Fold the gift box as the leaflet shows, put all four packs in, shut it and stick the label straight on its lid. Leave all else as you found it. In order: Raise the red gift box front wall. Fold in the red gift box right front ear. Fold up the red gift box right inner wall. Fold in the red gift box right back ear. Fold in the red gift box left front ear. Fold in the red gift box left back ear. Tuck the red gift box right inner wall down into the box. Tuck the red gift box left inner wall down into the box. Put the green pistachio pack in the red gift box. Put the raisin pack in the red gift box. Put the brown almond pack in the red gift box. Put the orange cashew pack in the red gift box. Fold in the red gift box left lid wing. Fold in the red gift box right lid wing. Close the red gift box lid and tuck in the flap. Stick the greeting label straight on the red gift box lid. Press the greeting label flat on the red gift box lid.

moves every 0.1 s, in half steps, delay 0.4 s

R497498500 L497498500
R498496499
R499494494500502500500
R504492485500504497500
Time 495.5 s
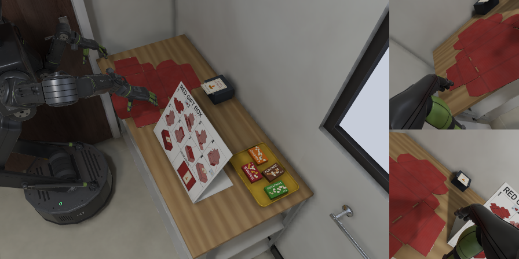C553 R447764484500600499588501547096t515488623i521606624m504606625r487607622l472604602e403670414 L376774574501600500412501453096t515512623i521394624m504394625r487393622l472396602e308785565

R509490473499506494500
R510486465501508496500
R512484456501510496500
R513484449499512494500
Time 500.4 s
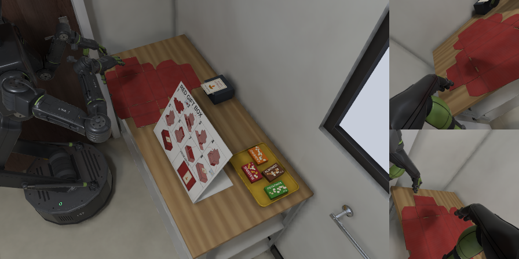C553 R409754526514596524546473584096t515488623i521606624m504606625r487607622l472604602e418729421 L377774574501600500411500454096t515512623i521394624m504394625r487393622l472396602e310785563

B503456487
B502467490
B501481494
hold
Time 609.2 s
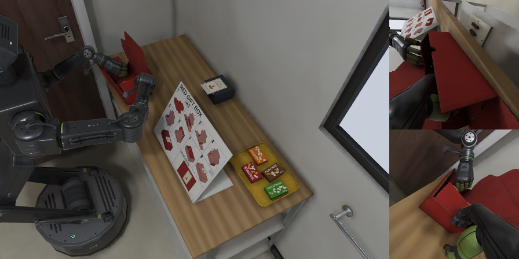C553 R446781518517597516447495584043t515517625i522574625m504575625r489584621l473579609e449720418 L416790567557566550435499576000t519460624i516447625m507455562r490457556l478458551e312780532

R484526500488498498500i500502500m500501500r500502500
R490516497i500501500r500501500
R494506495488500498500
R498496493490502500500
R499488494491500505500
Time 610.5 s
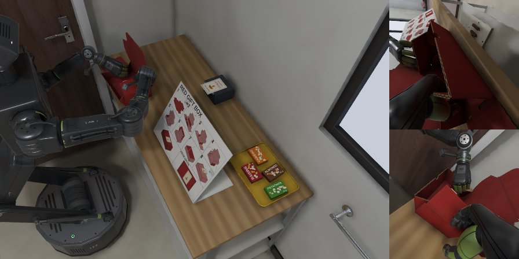C553 R444776519512599508448500585039t515517625i522569624m504574624r489584621l473579609e448717423 L417791567558566548436500577000t517459624i516446625m507455562r490457556l478458551e312780532

R473514524500498497500i501517503m500509502
R479516516i501520504m500511503r500504501
Ri501523504m500512503
Ri502525504m500512503r500505500
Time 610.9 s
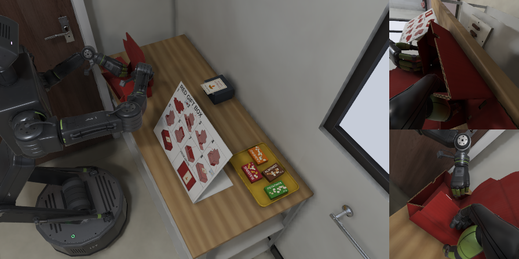C553 R441775524513599509448500585035t515517625i522563622m504570623r489581621l473579609e446716428 L417790566558566548436499577000t517459624i516446625m507455562r490457556l478458551e312780532

Ri502528504m500513504
Ri502530504m500513504
Ri502532503m499513504r500503500
Ri502534502m499513503r500497500
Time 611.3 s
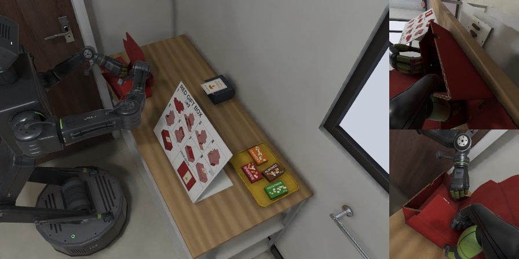C553 R440775525514599509448499585036t515517625i522563622m504572623r489583621l473579609e446715429 L417790567558566549436499577000t517459624i516446625m507455562r490457556l478458551e312780532

Ri502535501r500493500 Lt495474487
R486514499497508503500t500491500i502546497m500523501r500501500l500509500
R481498485498526506500t500484500i501552494m500527501r499510500l500513499
R474494474500542510500t500486500i501550491m500529498
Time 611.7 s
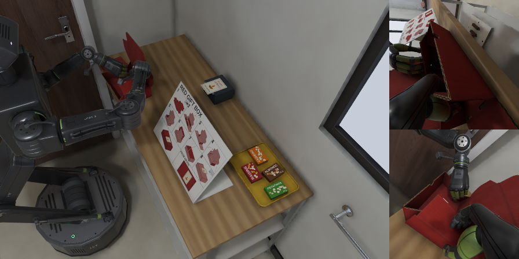C553 R440775525513599509447499585038t515517625i522566623m504574624r489586621l473579609e446715429 L417790567558566549436499577000t517459624i516446625m507455562r490457556l478458551e312780532

R468502469504550511500i501533490m500508499
R464504468508550512500i499495502m501495500l500503499e514498460
R460506470511550512500i499478508m501489501e511548458 Le502502501
R460506473515552510500i499476508m501489500e506580461
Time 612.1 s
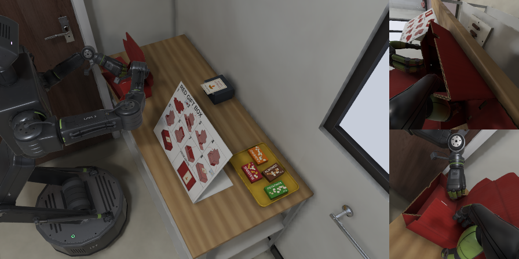C553 R437773523510599507463497593089t515504625i522614620m503601625r488591621l473592608e448711424 L417791567558566548436500577000t516458624i516446625m507455562r490457556l478458551e312780532

R459506475518554507500i500483504m501492500e496584476
R456508475517558504500i500487502m500497500
R455510479519558502500i500488502
R456510485521558499500i500491501
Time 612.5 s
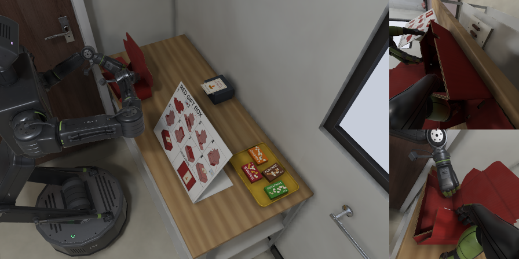C553 R429774517507599513501487599083t515501625i521603624m504595625r488593621l472595607e450718416 L417791566558566548436500577000t515458624i516446625m507455562r490457556l478458551e312780532

R461510491521556496500m500501500
R465510495520550491500
R476512498521540484500i500499500e461548548
R484514500522528479500e468536536
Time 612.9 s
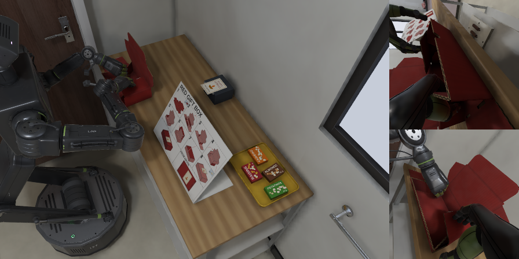C553 R420776514513596523542473587075t515501625i521591626m504592625r488593621l472595607e446735417 L417791566558566548436500577000t515458624i516446625m507455562r490457556l478458551e312780532

R494514501521514481500i501501500e479526516
R500510500517504485500e490516502
R503506497509500492500i501502500
hold
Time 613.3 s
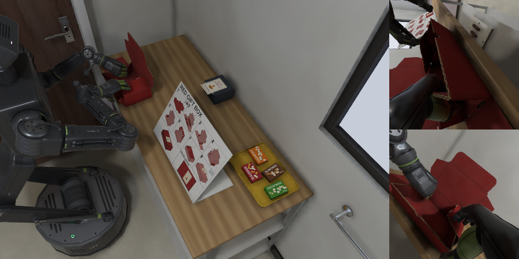C553 R415778514531589533562455564074t515501625i521589626m504592625r488593621l472595607e438746426 L417791566558566548436500577000t515458624i516446625m507455562r490457556l478458551e312780532

Ri500502499
R500500500i500502499
R503500500
R510500503499504502500
